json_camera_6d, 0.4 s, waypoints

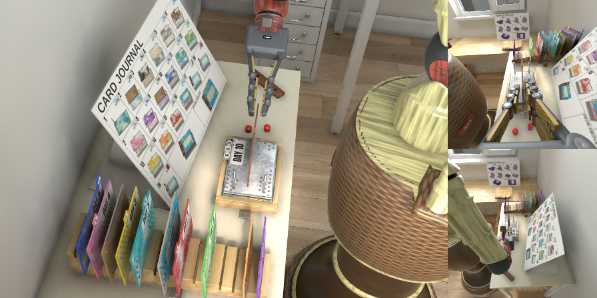R 75 -93 1312, -13 98 -17, -99 -13 6, 13. Camera 1876, 5 -64 -77
{"arm": {"position": [0.075, -0.093, 1.312], "rotation": [-0.035, -0.172, -0.985, -0.990, -0.126, 0.058], "gripper": 0.013}}

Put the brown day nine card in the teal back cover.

{"arm": {"position": [0.074, -0.078, 1.334], "rotation": [0.026, -0.585, -0.811, -0.991, -0.123, 0.058], "gripper": 0.013}}
